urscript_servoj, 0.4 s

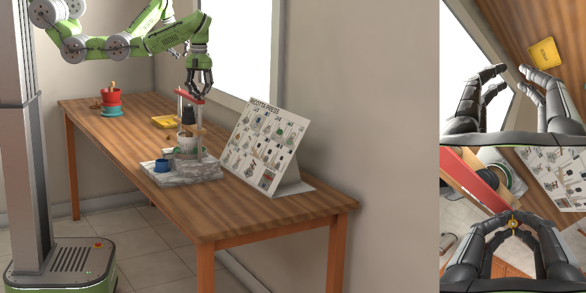R joints 15 39 44 31 117 152 121, 634 -343 1089, -1 0 -100, 94 -33 -1, 0, tips 19 -7 147, 18 7 146, -18 7 146, -18 -6 146. L joints 18 -3 73 64 66 -155 39, 547 351 1131, 32 11 -94, -94 17 -30, 20, tips 18 18 147, 18 -18 146, -18 -18 146, -18 18 147. Torso joints 780. Base. Camera 641 -2425 1540, 3 95 -30, 100 -3 0
servoj([0.2586, 0.6850, 0.7624, 0.5408, 2.0395, 2.6452, 2.1156]) # right
rq_move(255) # right
set_thumb([0.019, -0.007, 0.147]) # right
set_index([0.018, 0.007, 0.146]) # right
set_middle([-0.018, 0.007, 0.146]) # right
set_ring([-0.018, -0.006, 0.146]) # right
servoj([0.3190, -0.0459, 1.2822, 1.1253, 1.1505, -2.7037, 0.6783]) # left
rq_move(215) # left
set_thumb([0.018, 0.018, 0.147]) # left
set_index([0.018, -0.018, 0.146]) # left
set_middle([-0.018, -0.018, 0.146]) # left
set_ring([-0.018, 0.018, 0.147]) # left
set_torso([0.780])
set_base([0.000, 0.000, 0.0000])

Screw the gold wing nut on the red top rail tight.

servoj([0.2608, 0.6963, 0.7049, 0.6099, 1.9927, 2.7022, 2.4540]) # right
set_thumb([0.019, 0.017, 0.134]) # right
set_index([0.018, -0.022, 0.128]) # right
set_middle([-0.018, -0.023, 0.127]) # right
set_ring([-0.018, 0.021, 0.128]) # right
servoj([0.3184, -0.0434, 1.2770, 1.1276, 1.1528, -2.7068, 0.6813]) # left
rq_move(214) # left
set_index([0.018, -0.019, 0.146]) # left
set_middle([-0.018, -0.018, 0.147]) # left
set_base([0.000, 0.000, -0.0003])
